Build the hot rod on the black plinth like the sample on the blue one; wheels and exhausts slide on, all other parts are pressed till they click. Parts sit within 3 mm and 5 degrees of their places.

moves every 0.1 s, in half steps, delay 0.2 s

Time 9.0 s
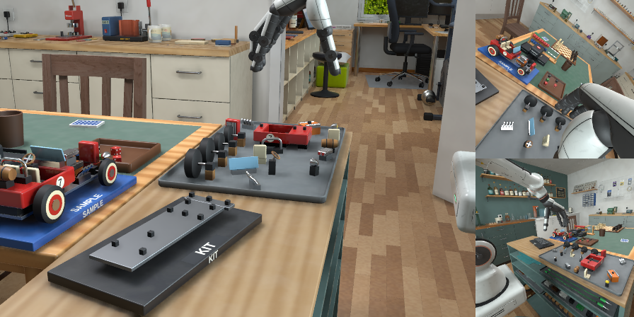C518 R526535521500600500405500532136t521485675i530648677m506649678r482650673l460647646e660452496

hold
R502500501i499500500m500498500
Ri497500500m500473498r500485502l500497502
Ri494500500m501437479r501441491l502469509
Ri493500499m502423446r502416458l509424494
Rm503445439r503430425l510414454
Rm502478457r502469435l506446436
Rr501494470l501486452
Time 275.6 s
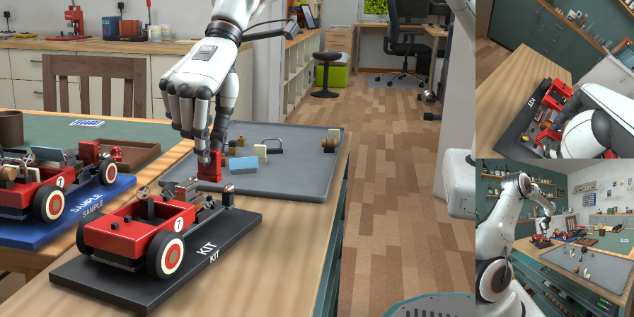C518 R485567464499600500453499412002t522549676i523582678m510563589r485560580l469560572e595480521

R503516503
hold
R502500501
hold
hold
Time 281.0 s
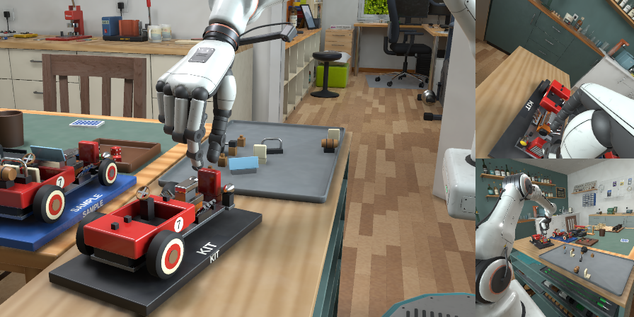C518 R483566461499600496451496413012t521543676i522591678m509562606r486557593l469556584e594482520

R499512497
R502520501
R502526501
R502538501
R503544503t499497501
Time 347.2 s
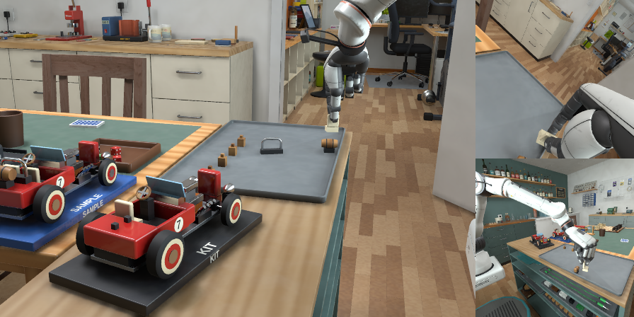C518 R559573582500600500507500600000t521553676i524576678m509564589r486561580l469559572e604469464

R444476398501508498500
R439478394498508499500
R441478394498508499500
R440480392498508499500
R442480393498508499500
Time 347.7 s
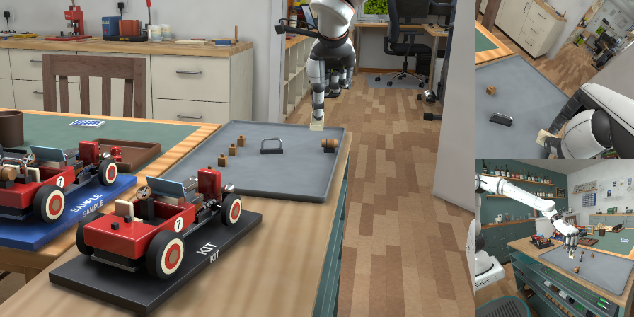C518 R543566553500600502516498599000t521553676i524576678m509564589r486561580l469559572e605462446

R443482395496508499500
R441480394496508500500t506534486
R441482394496508500500
R441480394496508499500
R441482394496508499500
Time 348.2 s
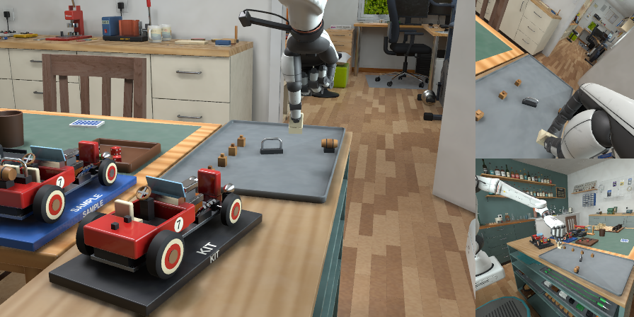C518 R527561525500600502524498597000t521553676i524576678m509564589r486561580l469559572e605461437

R441484394496510499500
R441484394498508499500
R440484396497508501500
R441484394496508500500
R439484394496508499500
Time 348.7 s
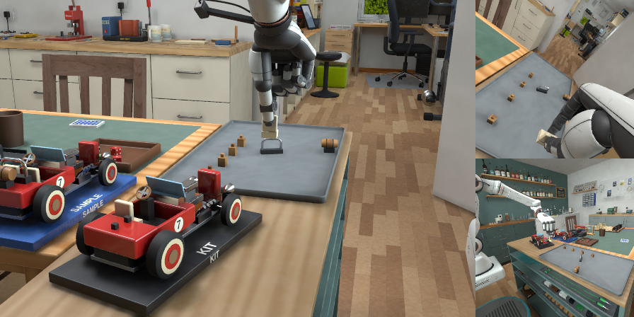C518 R510556496501600503532497595000t521553676i524576678m509564589r486561580l469559572e599462433

R440486396496508499500
R441488394497508501500
R443488395497508501500
R441486394498508499500
R440488396496508499500
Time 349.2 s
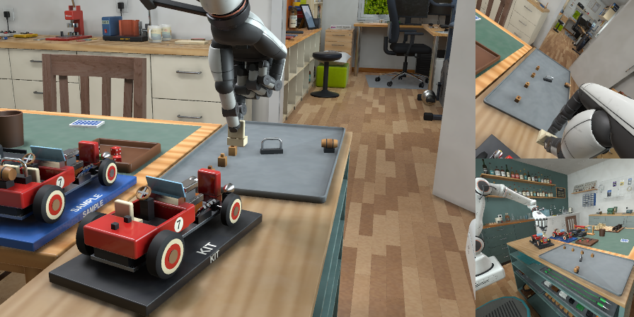C518 R494552467501600503540497592000t521553676i524576678m509564589r486561580l469559572e586466428

R441488394496510499500
R441488394497510501500
R441492394497508501500
R442498397498506499500
R446508403498506499500
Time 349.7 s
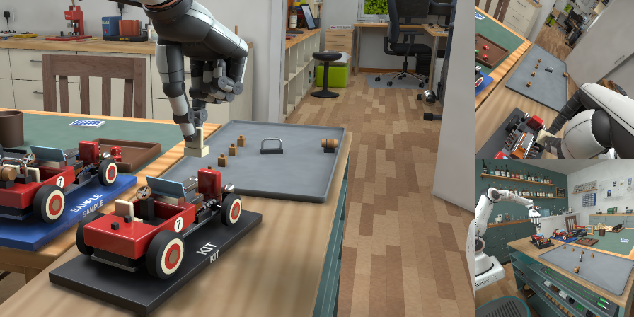C518 R478549439502600503548496588000t521553676i524576678m509564589r486561580l469559572e567477419

R456520417497506501500
R466530439497506501500
R477538461
R486544477t507534486
R495540491
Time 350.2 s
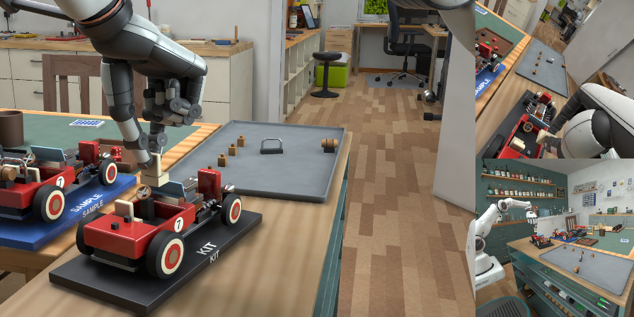C518 R467555419504600503553496585000t521553676i524576678m509564589r486561580l469559572e553494410

R500532500
R501522503
R502514501
R502504501
hold
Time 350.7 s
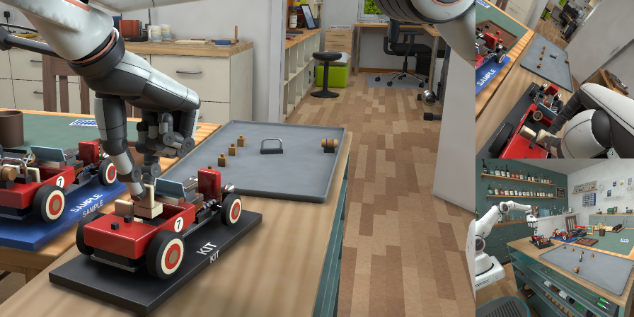C518 R466563418503600502552496585000t522553676i524576678m509564589r486561580l469559572e552495409

hold
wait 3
R503498503
hold
R503498503
hold
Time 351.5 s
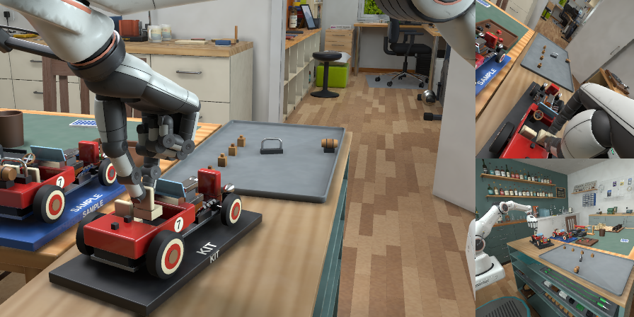C518 R466563418503600502552497585000t522553676i524576678m509564589r486561580l469559572e552495409

hold
R504500501500506500500
R506506502503512499500
R506518502
R504526500
R502522501
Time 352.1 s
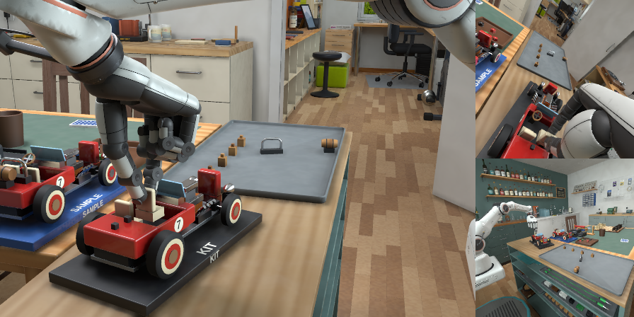C518 R466566419504600503557495582000t522553676i524576678m509564589r486561580l469559572e550497409

R502512501
R504508501
R504506501
R502504501
hold
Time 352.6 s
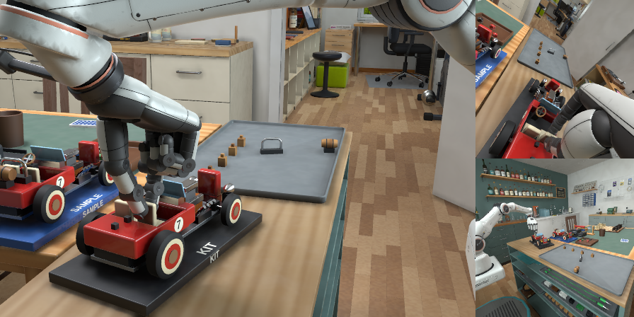C518 R467570418504600503557495582000t522553676i524576678m509564589r486561580l469559572e550497409

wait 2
R504500501
R503504503
R503510503
R504516506
R504524506
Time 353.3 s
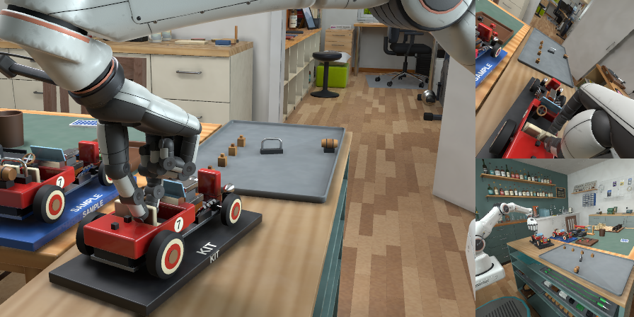C518 R466571419504600503557496582000t521553676i524576678m509564589r486561580l469559572e550497409

R506530507t504534485
R506536507
R505540509
R505540509
hold
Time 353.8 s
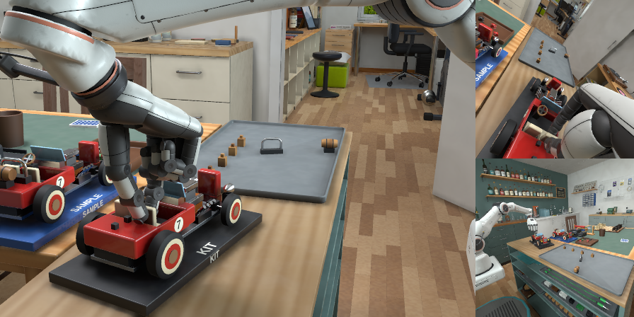C518 R466571419502600503557497582000t521552676i524575678m509564589r486561580l469559572e551496409

hold
R504526506
R503514503
R502504501
R502496501
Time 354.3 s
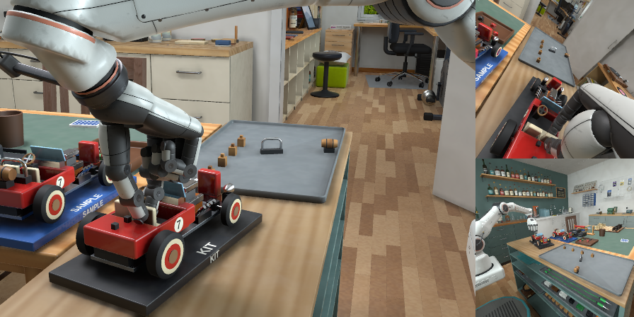C518 R467571419502600502557497582000t521552675i524575678m509564589r486561580l469559572e551496410

R502492501
R502490501
R502490501500500500500
hold
hold
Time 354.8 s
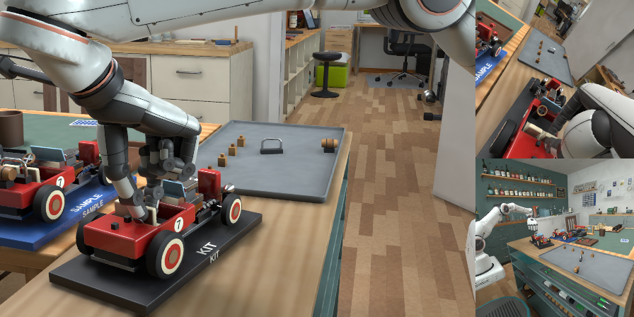C518 R467571419504600503557495582000t521552676i524575678m509564589r486561580l469559572e550498409

Rt503527490i505473488
Rt501509498i501491497
Rt500499500i501500500
Rt500499500i500501500
Rt500498499i500501499
Ri500501499
Rt501497499i500503499
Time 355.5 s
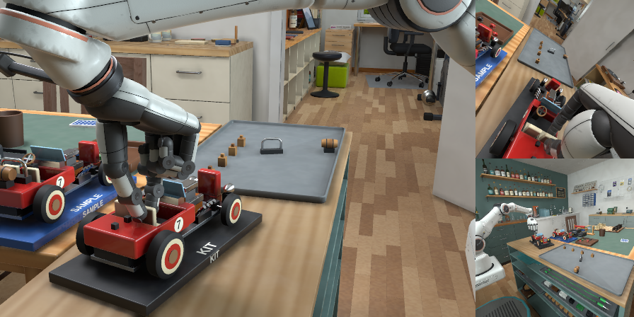C518 R466570418504600503557495582000t521550676i524578679m509564589r486561580l469559572e550498409

hold
Rt500499500
Rt500501501i499504501m500500503r500499502l500499502
Rm500498509r500499505l500499505
Rt500501501i499503501m500499506r500495507l501498505
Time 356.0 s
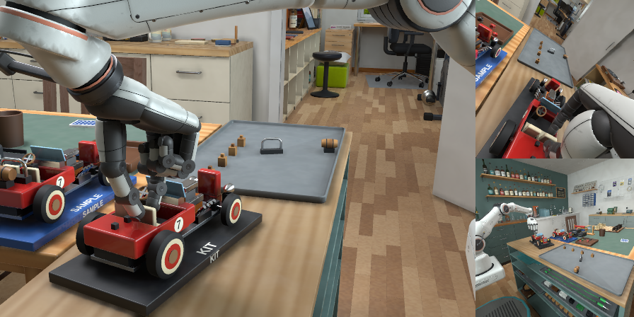C518 R466570418504600503557495582004t521547675i523580677m509564589r486561580l469559572e550498409

R504496501m500499509r500498509l501497508
R502484501m500501505r500500506l501498506
R502468501t500497500i499503499m500501505r500501505l501499505
R504452501t500492500i499509499m500500503r500500503
R503444503t500487500i499514500l501500502
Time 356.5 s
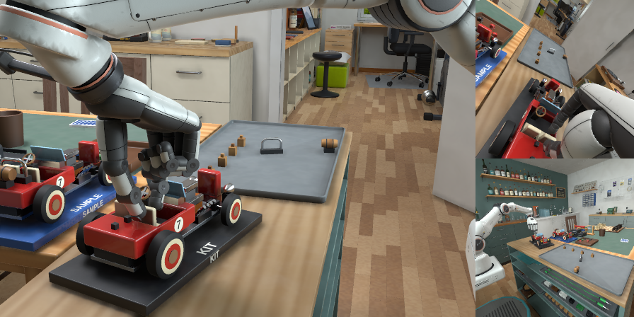C518 R466568418504600503557495582004t521548676i522584678m509563601r486558590l469556582e550497409

R506452513500496500500t500484500i499517500m500499502r500499502
R511466526500488500500t500482500i499517500m500499502l500500501
R520476551500478500500t500485500i500515500
R528482570500470500500
R535486590499462502500
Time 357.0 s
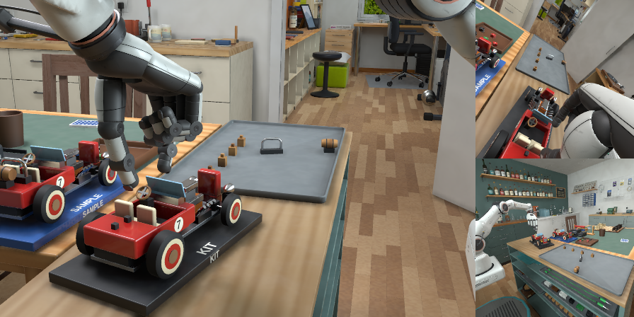C518 R467557421504600503553495585031t521530676i521603678m509562604r486557594l470556585e553493411

R540488600499456502500i500501500
R541490607499454502500
R541494607499452502500
R541500607500452500500
R543504608502452501500
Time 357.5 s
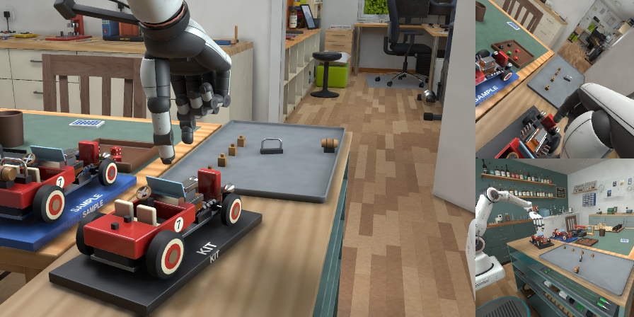C518 R476554445502600503519497598045t521521676i521612678m509562605r486557594l470556585e575472421

R541508607501454503500
R541508607501454503500
R541510607501452503500
R541510607501452503500
R540510604501456503500
